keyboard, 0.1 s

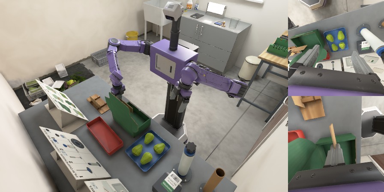R -195 908 908, 0 100 1, 72 -1 69, 2. L 175 693 652, -21 97 -7, 31 0 -95, 94. Base. Camera 1066, -1 70 72, 100 1 0

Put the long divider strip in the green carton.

R> d11 f5 s12 x2
